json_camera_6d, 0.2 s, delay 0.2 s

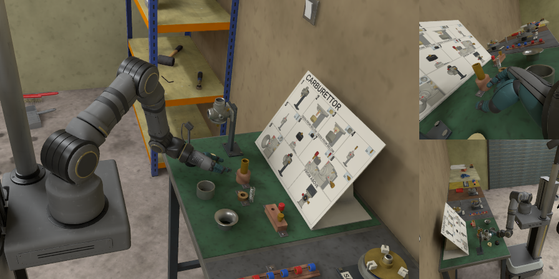R 47 81 1426, 78 17 60, 44 53 -73, 26, tips 13 13 105, 13 66 106, 5 36 62. Base. Camera 903, 6 -82 -56
{"arm": {"position": [0.047, 0.081, 1.426], "rotation": [0.438, -0.833, -0.336, 0.443, 0.526, -0.726], "gripper": 0.026, "thumb": [0.013, 0.013, 0.105], "index": [0.013, 0.066, 0.106], "middle": [0.005, 0.036, 0.062]}, "base": [0.000, 0.000, 0.000]}

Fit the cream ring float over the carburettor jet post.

{"arm": {"position": [0.015, 0.051, 1.438], "rotation": [0.530, -0.810, -0.252, 0.456, 0.523, -0.720], "gripper": 0.030, "thumb": [0.013, 0.011, 0.105], "index": [0.013, 0.068, 0.106], "middle": [0.005, 0.036, 0.062]}, "base": [0.000, 0.000, 0.000]}
